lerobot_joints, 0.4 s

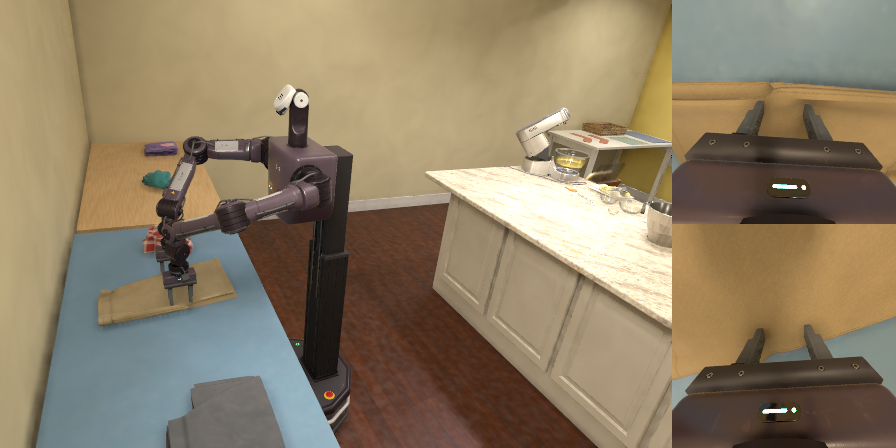R joints 91 23 -126 82 -55 5 61, 509 -150 823, 0 0 -100, 100 -1 0, 56. L joints 83 11 -115 71 -63 1 62, 510 49 823, 0 0 -100, 100 -1 0, 56. Torso joints 780. Base. Camera 722 1547 1846, -44 -79 -42, -89 45 8
{"right_j1.pos": 90.6, "right_j2.pos": 23.4, "right_j3.pos": -126.0, "right_j4.pos": 82.1, "right_j5.pos": -54.5, "right_j6.pos": 4.7, "right_j7.pos": 60.9, "right_grip.pos": 51, "left_j1.pos": 83.1, "left_j2.pos": 10.6, "left_j3.pos": -114.7, "left_j4.pos": 71.2, "left_j5.pos": -63.4, "left_j6.pos": 1.4, "left_j7.pos": 61.9, "left_grip.pos": 51, "t1.pos": 779.9, "forward.pos": 0.0, "left.pos": 0.0, "turn_left.pos": 0.0}

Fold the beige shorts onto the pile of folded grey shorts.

{"right_j1.pos": 90.3, "right_j2.pos": 23.2, "right_j3.pos": -126.1, "right_j4.pos": 81.7, "right_j5.pos": -54.3, "right_j6.pos": 4.7, "right_j7.pos": 60.9, "right_grip.pos": 51, "left_j1.pos": 82.7, "left_j2.pos": 10.4, "left_j3.pos": -114.8, "left_j4.pos": 70.6, "left_j5.pos": -63.1, "left_j6.pos": 1.4, "left_j7.pos": 61.6, "left_grip.pos": 51, "t1.pos": 779.8, "forward.pos": 0.1, "left.pos": 0.0, "turn_left.pos": 0.0}
